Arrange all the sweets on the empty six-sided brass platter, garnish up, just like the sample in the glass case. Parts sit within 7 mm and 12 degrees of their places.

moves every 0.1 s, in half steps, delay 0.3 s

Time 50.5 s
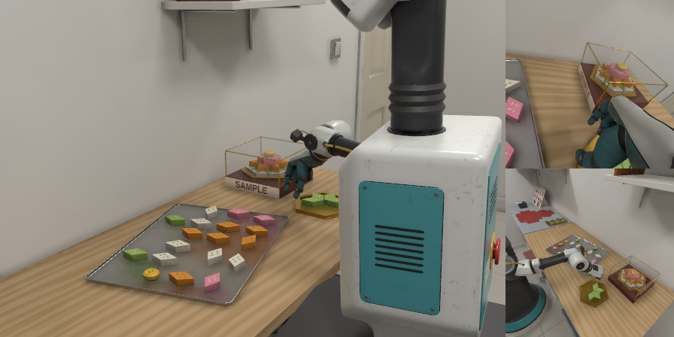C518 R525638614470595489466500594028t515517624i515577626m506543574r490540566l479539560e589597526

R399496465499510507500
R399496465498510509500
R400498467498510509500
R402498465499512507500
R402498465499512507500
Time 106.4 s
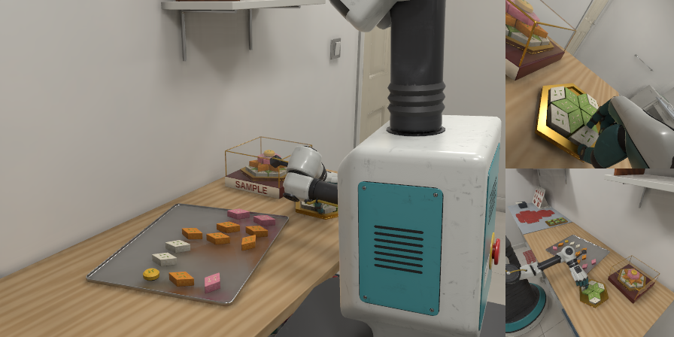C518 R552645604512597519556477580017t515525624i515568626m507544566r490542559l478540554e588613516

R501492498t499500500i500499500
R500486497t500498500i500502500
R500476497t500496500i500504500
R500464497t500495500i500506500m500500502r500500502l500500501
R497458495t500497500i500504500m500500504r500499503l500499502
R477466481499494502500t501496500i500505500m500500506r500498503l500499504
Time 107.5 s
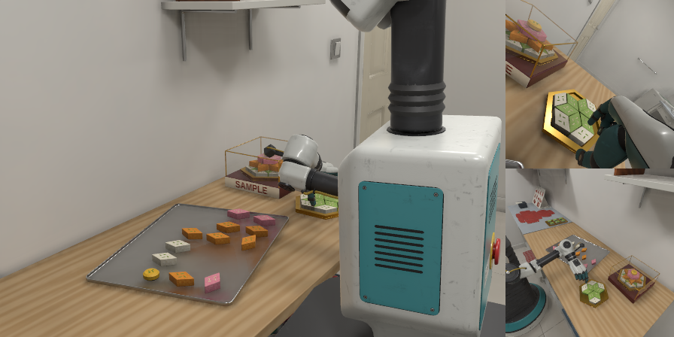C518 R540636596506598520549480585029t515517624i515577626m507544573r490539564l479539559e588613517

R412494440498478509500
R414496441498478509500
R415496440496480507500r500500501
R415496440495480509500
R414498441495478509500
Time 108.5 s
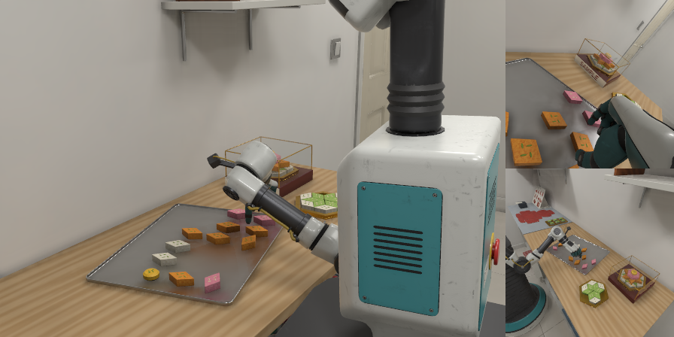C518 R496636567487598512516490598029t515516624i515577626m507544574r490540566l478539559e554632495

R414500441495478506500
R414500441495478506500
R415502440494480508500
R418504442494480508500
R423504446495480506500
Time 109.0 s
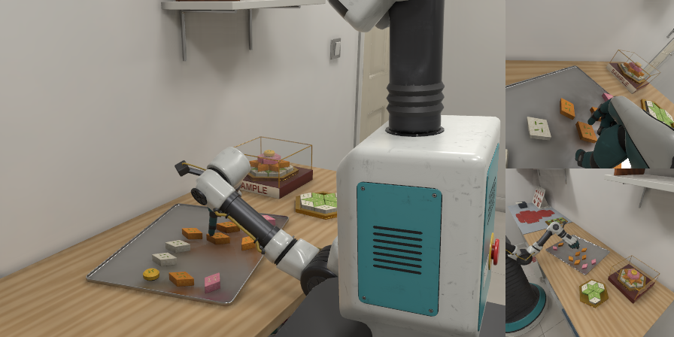C518 R472637551480598504497495600029t515516624i515577626m507544574r490540566l478539559e536633481

R430504452496484505500
R444504461496488505500
R460506470496490505500
R478502482497494503500
hold
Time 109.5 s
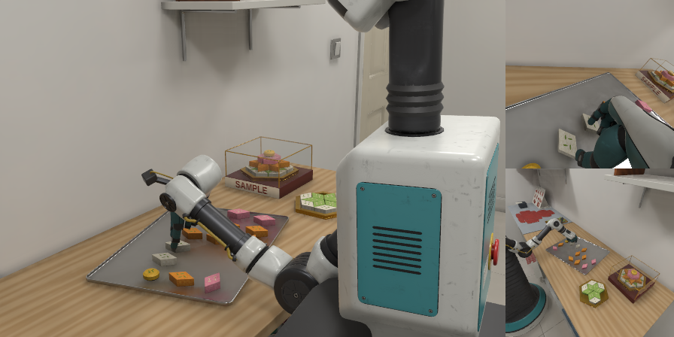C518 R453639538475597496481499598029t515516624i515577626m507544574r490540566l478539559e525630471

hold
hold
R503514497
R503530497501498498500
R503532497
R501522498t500505500i500493500
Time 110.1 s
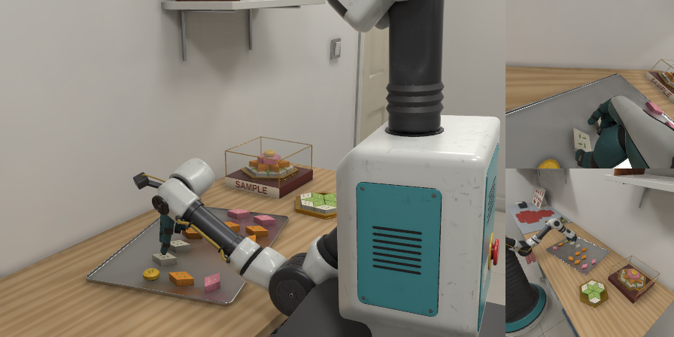C518 R450640536474596494479500598029t515516624i515577626m507544574r490540566l478539559e524629470

R500512497
R500504497t500505500i500493500
Rt500504500i500493500
Rt500504500i500493500
Rt500504500i501493499
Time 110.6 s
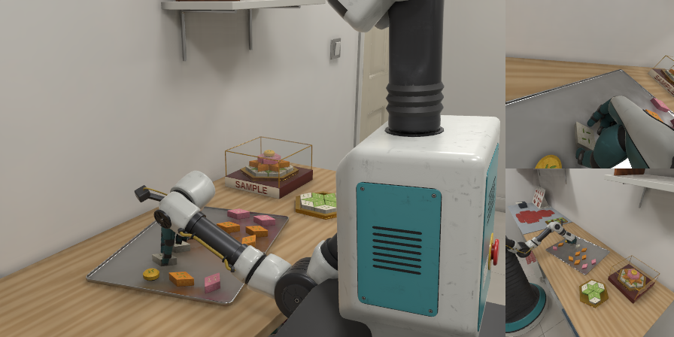C518 R450647536475597494478500598022t515520624i515571626m507544574r490540566l478539559e526631469

Rt500503499r500500499
Rt500506499i501493498m500500497r500500497l501500498
R503488497
R503476497t501508499i501493499m500500497r500500497l501500497
R500462497m500500497r500500497
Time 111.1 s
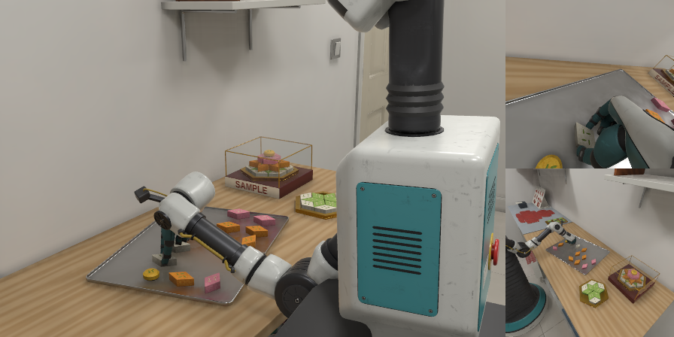C518 R450647536475597494478500598018t515522625i515566626m507544574r490540566l478539559e526631469

R503456500500502500500m500500497r500500497l500500498
R520464514500512500500
R540476530500522500500i500493498m500500497r500501498l500501498
R557484544500530500500
R564488551500536500500
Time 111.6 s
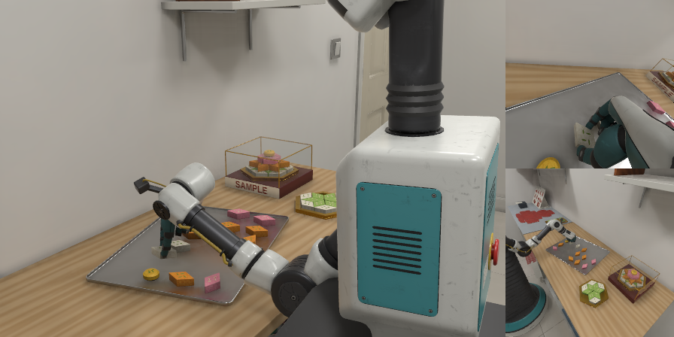C518 R451640536475597495479500598018t515522625i516566626m507544569r490540561l479539555e524629470

R569490555500540500500
R572490554500540500500
R575492557501538498500
R576494555501538498500
R576494555501540498500
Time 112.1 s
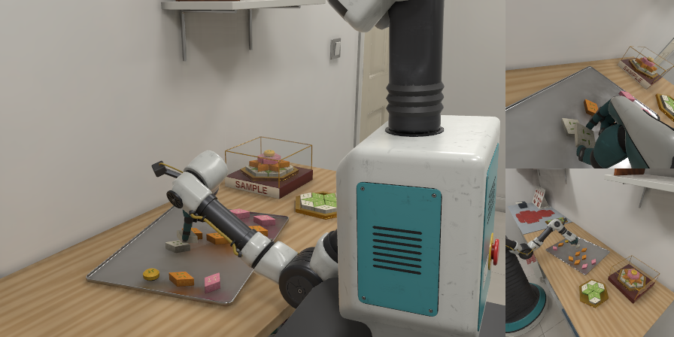C518 R466637550474596502510500599018t515522625i515566626m507544566r490541560l479540554e531630480

R579494555500540500500
R581494556500538500500
R582494555501538498500
R583494553501540498500
R586496553500540500500
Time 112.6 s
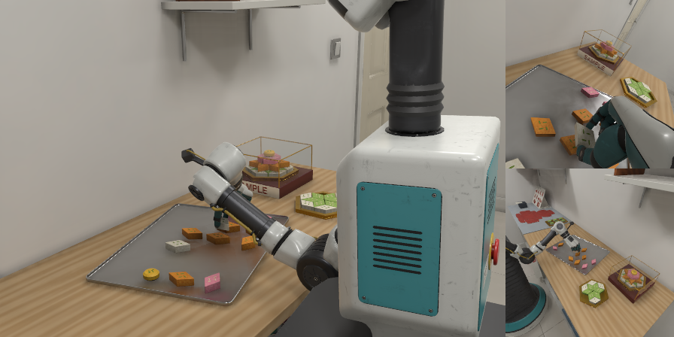C518 R487636566476596511545500589018t515522625i515566626m507544566r490541560l479540554e542629494

R587496554500538500500
R589496553501538498500
R590496551501540498500
R588498550500540500500
R590498548500538500500
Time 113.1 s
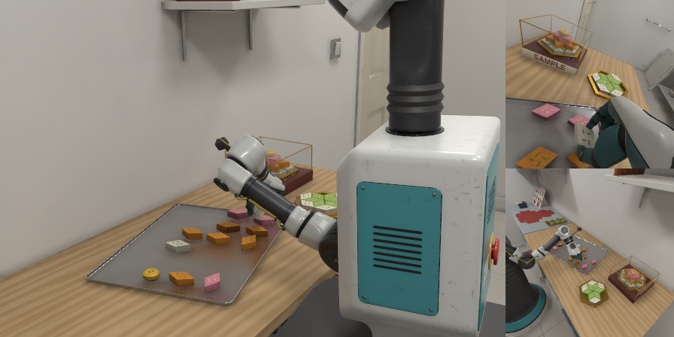C518 R512636583483596520576500565018t515522625i515566626m507544566r490541560l479540554e555624506

R593498548501538498500
R595498545501540498500
R594500544500540500500
R595500542500538500500
R593502541500538500500
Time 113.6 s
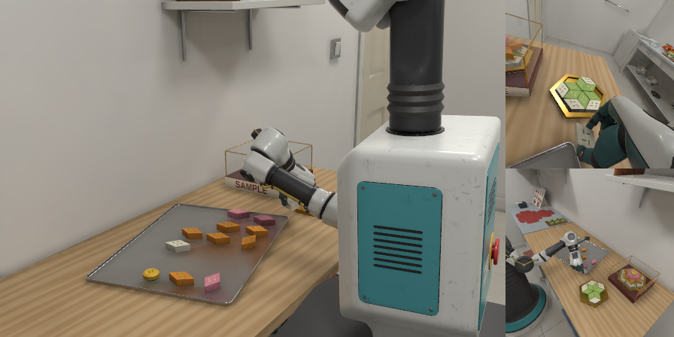C518 R534637596491596525593499538018t515522625i515566626m507544566r490541560l479540554e566616517

R587502536501536498500
R579502530501532498500
R561504520500524500500
R547504516500518500500
R526502506501510498500
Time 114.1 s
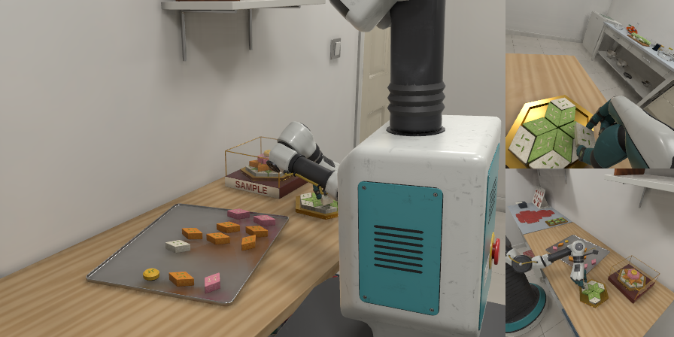C518 R561639608500597526600500501018t515522625i515566626m507544566r490541560l479540554e570607523

R508498499501504498500
R502496494
hold
hold
R501500498500498500500
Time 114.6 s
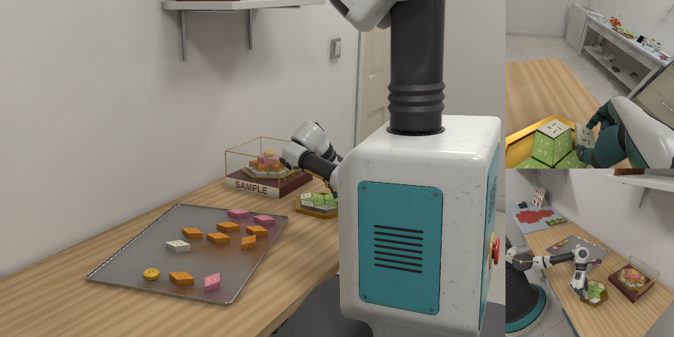C518 R567640611503597526600499492018t515522625i515566626m507544566r490541560l479540554e569605525

R503506500500494500500
R503512500
R503512497
R498508496
R499502494500500503500
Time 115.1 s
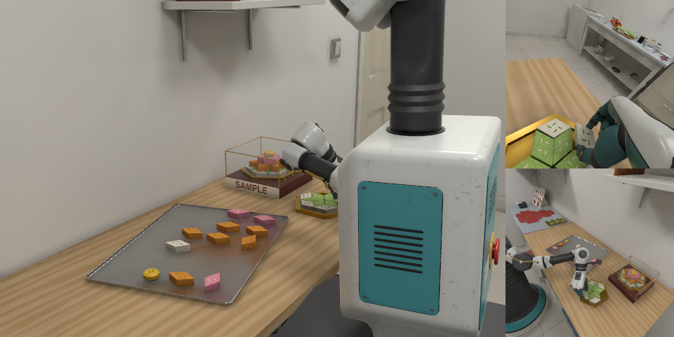C518 R567642611502597526600499494018t515522625i515566626m507544566r490541560l479540554e570605524

R504502495501500514500
R511502496504500527500
R512500495504500529500t499507498r500501499
R509500495501500524500
R504498495500500513500
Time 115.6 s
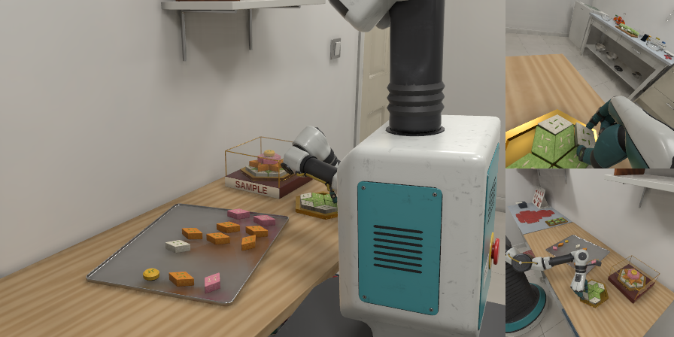C518 R567644611496596527600506495018t515522625i515566626m507544566r490541560l479540554e577605524

R500496497501500506500
hold
hold
Rt501507499
hold
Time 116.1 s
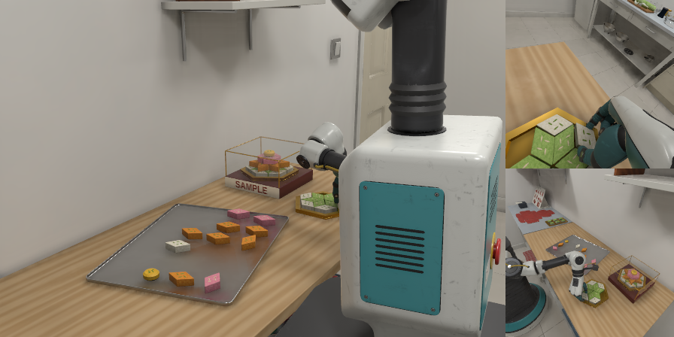C518 R568645611482594528598520495018t514522624i515566626m507544566r490542559l479540554e586602525

R502494494
R502494494
hold
hold
Rt501505500i501495499
R501492496t500502500i500498500
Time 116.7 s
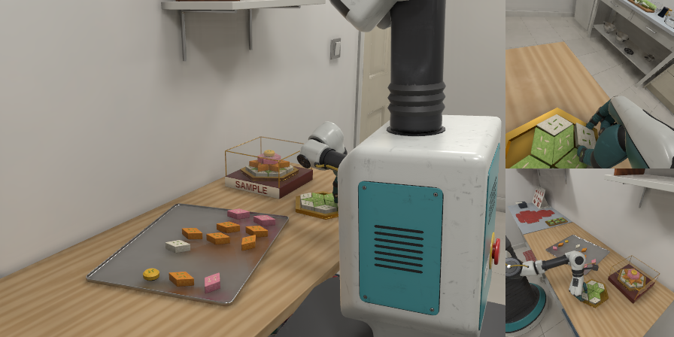C518 R568645611482594528598520495018t514522624i515566626m507544566r490542559l479540554e587601525

R501484496t500499500i500501500
R501474496t500497500i500503500
R500464497t500495500i500505500
R497460495t500499500m500500502r500500502l500500501
R473466485501494498500t500495500i500508500m500499503l500499503
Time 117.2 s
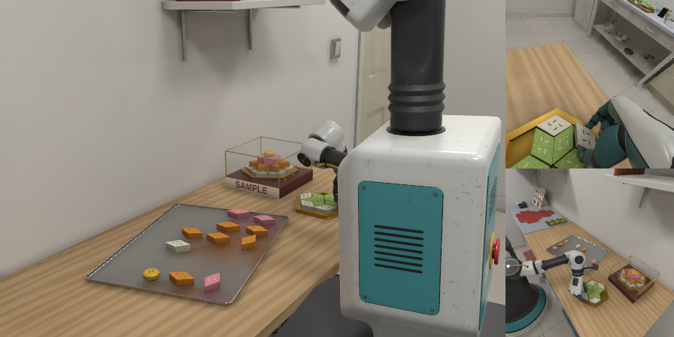C518 R568642611482594528598520495021t514520624i515568626m507544566r490542559l479540554e587600525

R444480474504486495500t500499500i500506499m500500506l500499504
R417488462507480495500m499500505r500500502l500499504
R406490456507478495500t501500500m499500504l500500502
R402492455507476495500t501500500r500500502l501500502
R399494455508476496500r500500502
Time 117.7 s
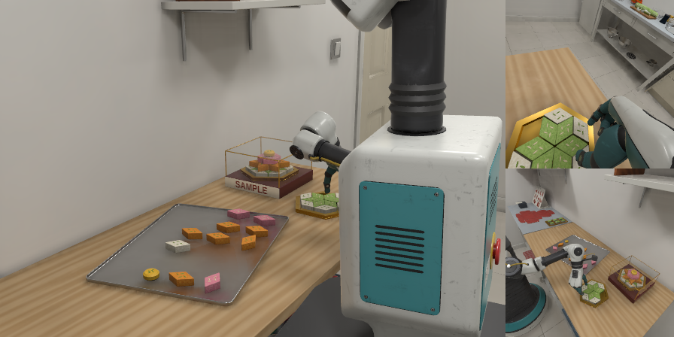C518 R557636606482594529598518504029t514517624i515577625m507543572r490541561l478539558e585603524

R401496454508478496500m500500501
R402496452508478496500r500500502
R403498451507478498500
R402498449507478498500r500499501
R403498451507478498500r500499501
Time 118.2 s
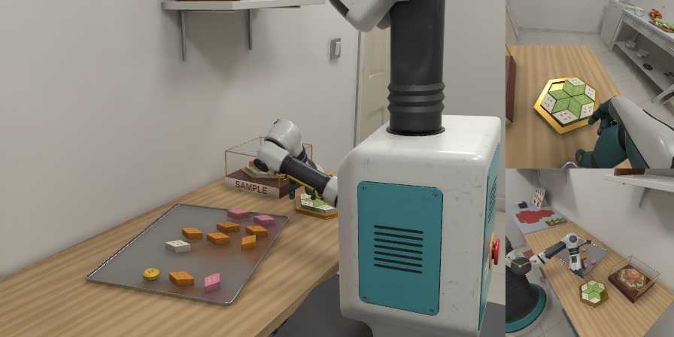C518 R531635595479593531596513525029t515517624i515577625m506543574r490541564l479539560e567616516

R404498449508480499500
R406500448508480499500
R406500448507478498500
R407500446508478499500
R408500445508480499500
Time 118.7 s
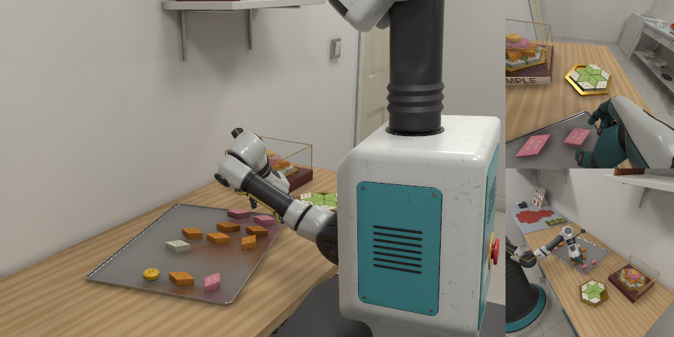C518 R505636582475591533589509544029t515517624i515577625m506543574r490540566l479539560e546624503

R407502443508480499500
R407502443507478501500
R411504442509478502500
R414502441509480502500
R418504442507480501500
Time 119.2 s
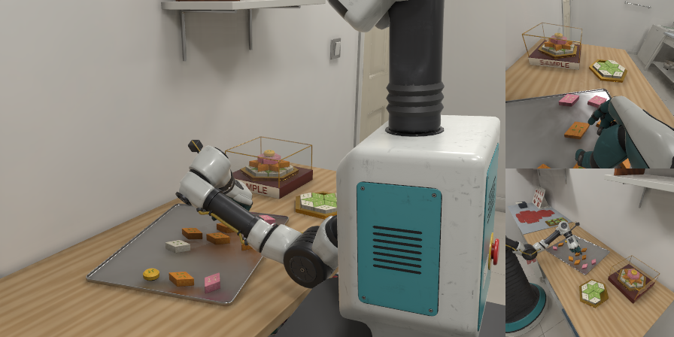C518 R479637567470589533579504561029t515517624i515577625m506543574r490540566l479539560e529626487

R428504448507482501500
R444506458506486502500
R459506468503490503500
R478502482502494501500
hold
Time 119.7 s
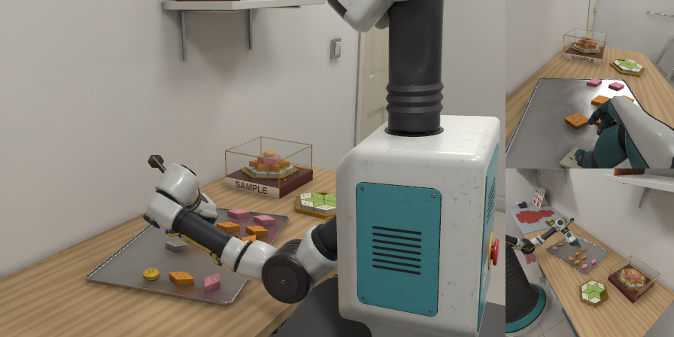C518 R459639554464587533568500574029t515517624i515577625m506543574r490540566l479539560e520625474

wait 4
R500496497
hold
hold
R498514499
R498530499
R501532498
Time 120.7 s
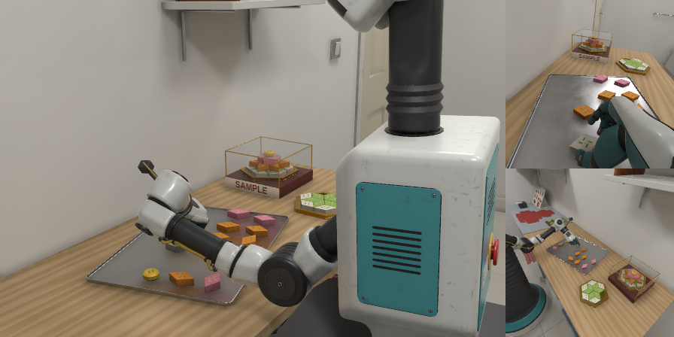C518 R456639552462587533566500575029t515517624i515577625m506543574r490540566l479539560e519625472

R503522497t500505500i500495500
R503512497502498501500
R500504497t500505500i500495500
Rt500504500i500495500
Rt500504500i500495500
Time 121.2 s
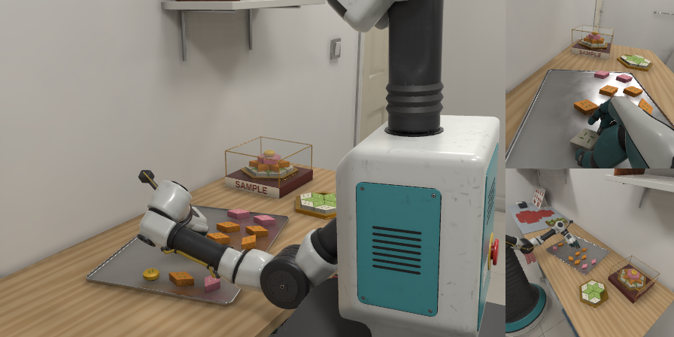C518 R456646552462587533565500576025t515519624i515575625m506543574r490540566l479539560e521626471

R501496498t500504500i500495500
Rt500504500i500495500
R501494498t500503499i500497499
R500488497t500506499i501494499m500500497r500500498l500500498
R500478497r500500497l500500497
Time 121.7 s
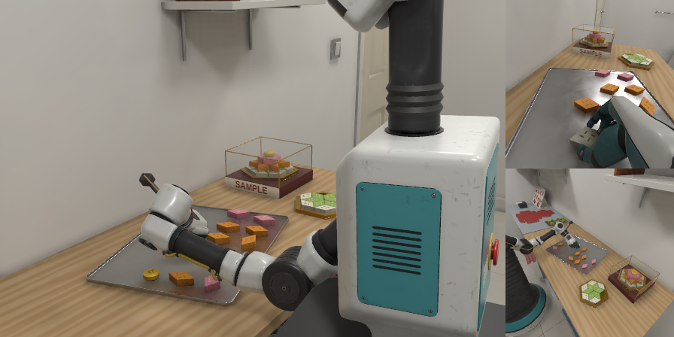C518 R456647552462586533565500576017t515524625i515569626m506543574r490540566l479539560e521626471

R503464497t500507499m500500497
R506456499i500494499m500500497r500500497l501500497
R524462518m500500497r500500497
R549476538
R571486556500498500500t501506499m500501498r499501498l500501499
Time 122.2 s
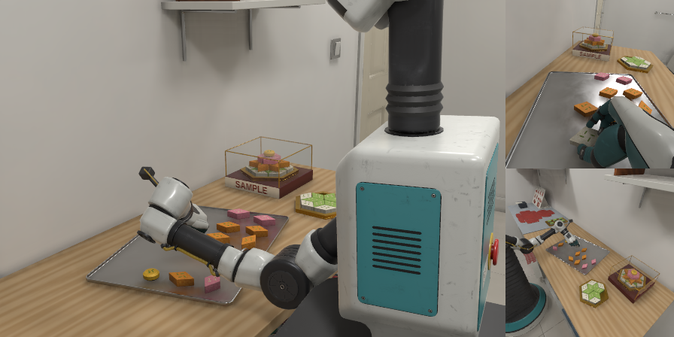C518 R456641552462586533565500576016t515525625i515569626m506543570r491540562l479539556e520625472

R584488565
R587488567500498500500
R587488567500498500500
R586490569498498499500
R587492570498498499500
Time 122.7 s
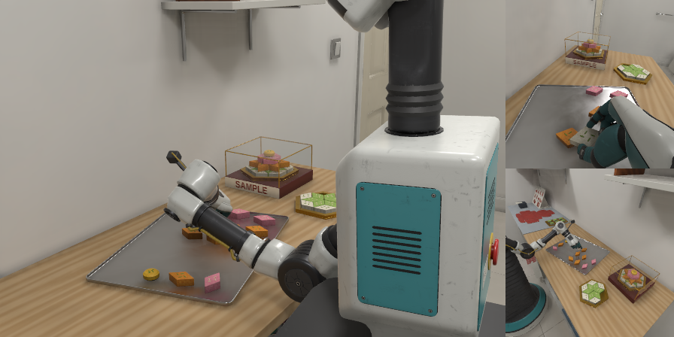C518 R476637569461586532564500577017t515525625i515569626m506544567r490541560l479540554e533629485

R587494567500498500500
R587494567500498500500
R586494566500498500500
R586494569500498500500
R587496567501498498500
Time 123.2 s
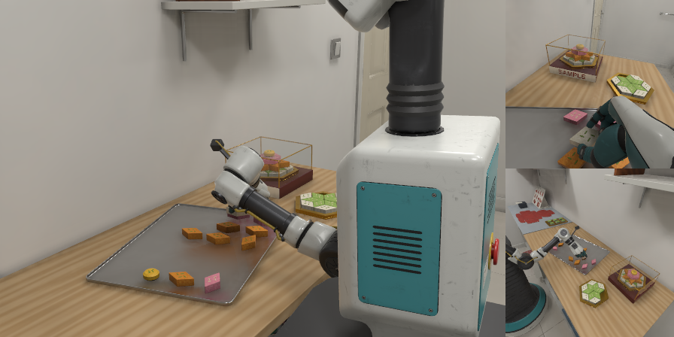C518 R499636588460587530562501578017t515525625i515569626m506544567r490541560l479540554e556628502

R587496567501498498500
R587498567500496500500
R587498570
R587498567
R586498566500498500500
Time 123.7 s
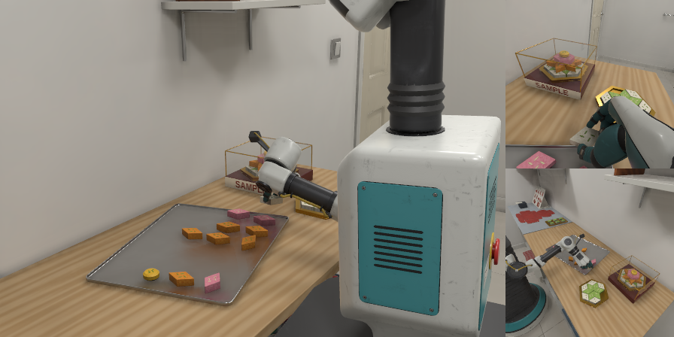C518 R522637607460587529560501580017t515525625i515569626m506544567r490541560l479540554e581616516

R587500567
R586502566500498500500
R581504562
R571504556503498500500
R554506542503498500500
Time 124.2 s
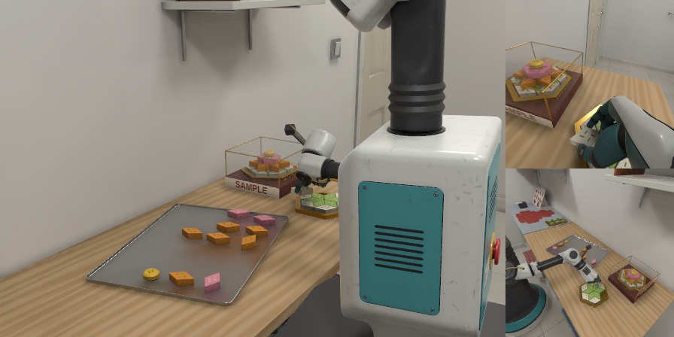C518 R542638624459587528559501581017t515525625i515569626m506544567r490541560l479540554e595600523

R541506529
R521502512
R507500501
hold
hold
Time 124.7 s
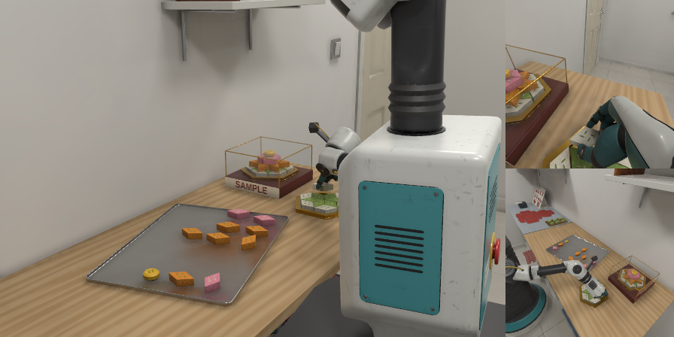C518 R556640635459587528557501582017t515525625i515569626m506544567r490541560l479540554e593598525

hold
hold
R499494494
hold
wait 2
R501502496500498500500
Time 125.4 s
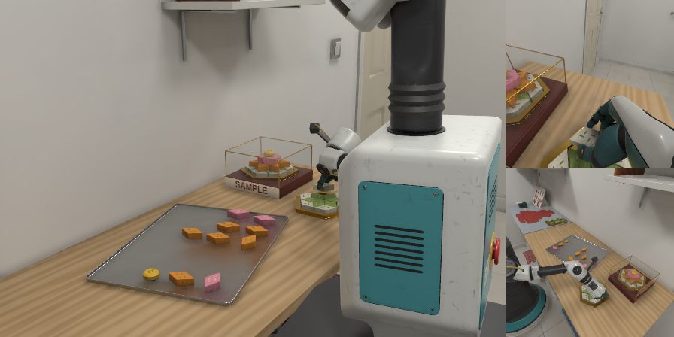C518 R555640635459587528558501582017t515525625i515569626m506544567r490541560l479540554e593598524

R501508496501496498500
R501512496
R501512496
R501506496
R501502496499502502500
R504502498491502508500
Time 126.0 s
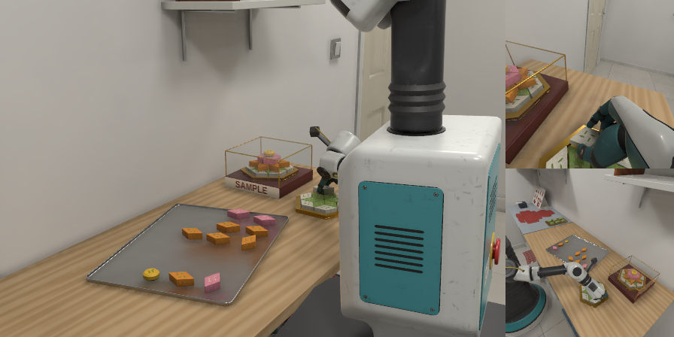C518 R555644635459587528556500583017t515525625i515569626m506544567r490541560l479540554e592600524

R506502502480500515500
R506502502476500516500t499506499m500500499r500501499l500501499
R502502501481500513500
R501498498489500507500
hold
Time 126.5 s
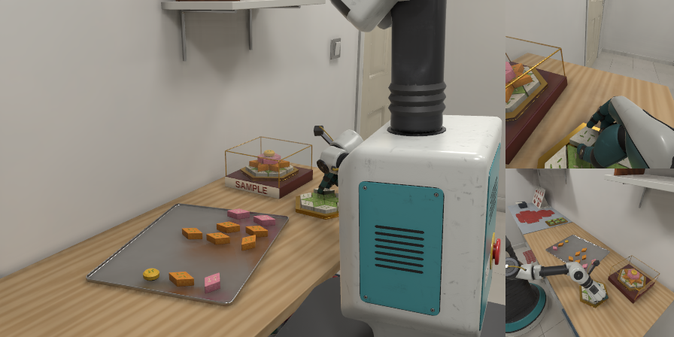C518 R556645636450585517556517581017t515525625i515569626m506544567r490541559l478541554e586598526

R501496493500500500500
hold
hold
hold
R501494496t500504499i501495499
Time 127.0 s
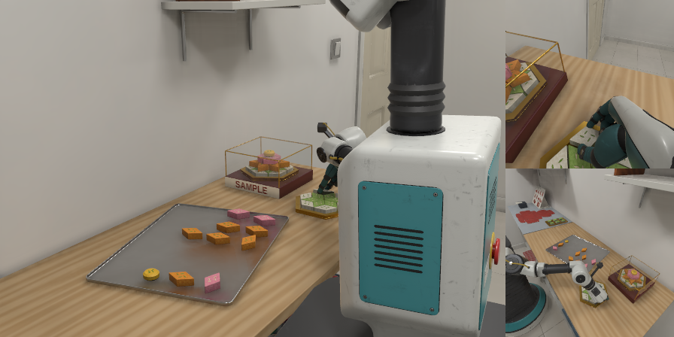C518 R556645636449585514555521581017t515525625i515569626m506544566r490542559l478541553e583597527

R501492496t500501500i500498500
R501484496t500499500i500501500
R501474496t500497500i500503500
R502462494t500495500i500505500
R498456490t500499500i500501500m500500502r500500502l500500501
R475466477500494497500t500495500i500505500m500499505l501498503
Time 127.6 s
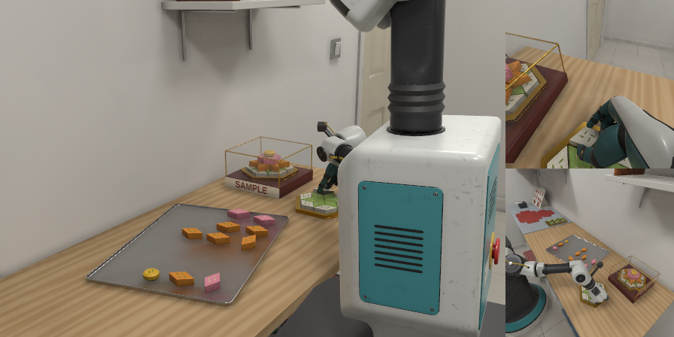C518 R556643636449585514555520581019t515523625i515570626m506544566r490542559l478541553e584597528

R449478461498488493500m500500506
R428486448497484487500m500500505r500500502l500500503
R415488440497482485500m500500503r500500502l500500502
R410492436497480485500r500500502
R410494436499480486500m500500501r500500502l501499502
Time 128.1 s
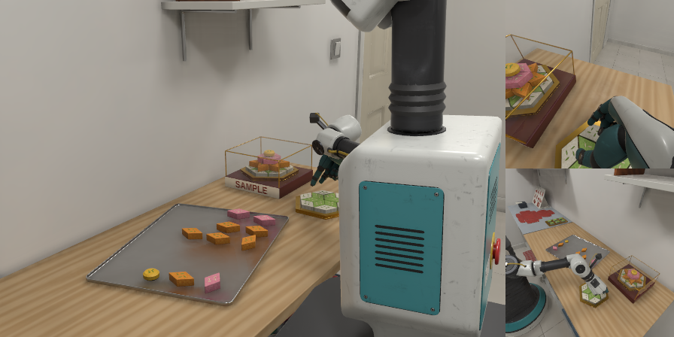C518 R544636628454588509549517585029t515517625i515577626m506544573r490542562l478540557e589596527

R409494437499480486500r500500502
R409496437499480486500
R409496437499480486500r500499501
R411498439500480484500r500499501
R409498437502480486500
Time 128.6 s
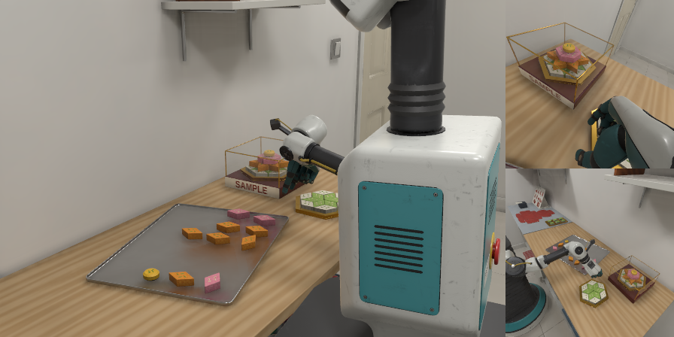C518 R523636612464593501537513592029t515517625i515577626m506544574r490542564l479539559e578606523

R409498435502482486500r500499501
R410498436502482486500
R410500436503482484500
R412502437503482484500
R412502437504482485500
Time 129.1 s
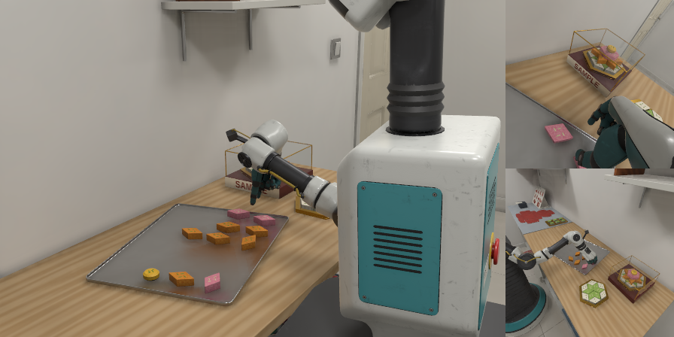C518 R499637596478597497522508597029t515517625i515577626m506544574r490540566l479539559e554616515

R410504436504482485500
R412506437504482485500
R416506441503484487500
R427506447503486490500
R444506458504488493500
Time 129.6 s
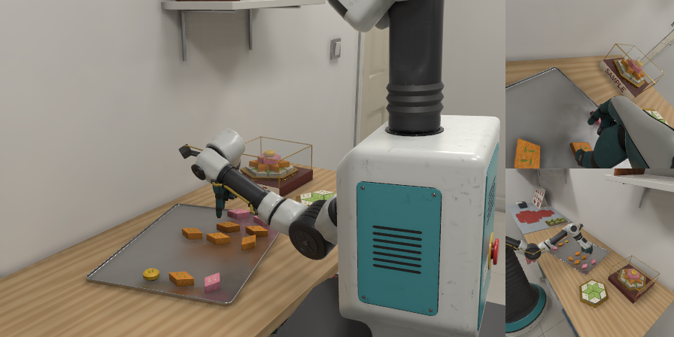C518 R476638580492600498506503600029t515517625i515577626m506544574r490540566l479539559e531617502

R459506468504492493500
R478502482503496497500
R494498492
hold
hold
